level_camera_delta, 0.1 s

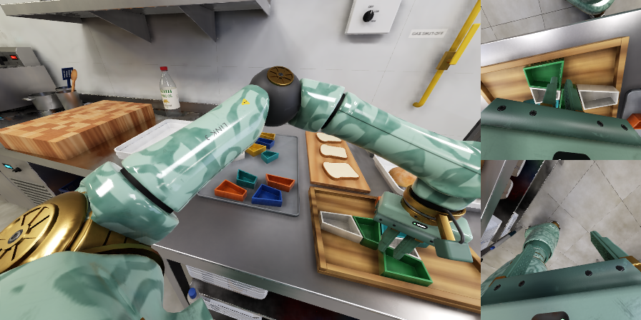R 398 216 -186, 0 100 0, 63 0 -77, 110. L 320 358 194, 2 100 -1, -78 2 63, 15. Base. Head 50 34. Camera 1304, 0 56 83, 100 0 0

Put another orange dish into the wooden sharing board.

R500500500 L495496503500535500500 B500500500
